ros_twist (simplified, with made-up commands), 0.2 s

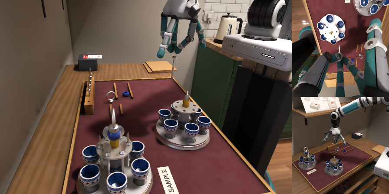R 578 97 292, 3 -7 -100, 29 -95 8, 4, tips 0 -9 146, 103 -34 137, 7 8 147, -7 8 147, -100 -33 139. Base. Camera 937 601 431, -42 -79 -45, -89 45 4

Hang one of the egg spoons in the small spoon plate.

twist: {linear: {x: -0.103, y: 0.212, z: 0.096}, angular: {x: -0.01, y: 0.00, z: -0.02}}
gripper: {position: 0.000}
thumb: {thumb_x: 0.000, thumb_y: 0.000, thumb_z: 0.000}
index: {index_x: 0.000, index_y: 0.000, index_z: 0.000}
middle: {middle_x: 0.000, middle_y: 0.000, middle_z: 0.000}
ring: {ring_x: 0.000, ring_y: 0.000, ring_z: 0.000}
little: {little_x: 0.000, little_y: 0.000, little_z: 0.000}
cmd_vel: {linear: {x: 0.000, y: 0.000}, angular: {z: 0.00}}
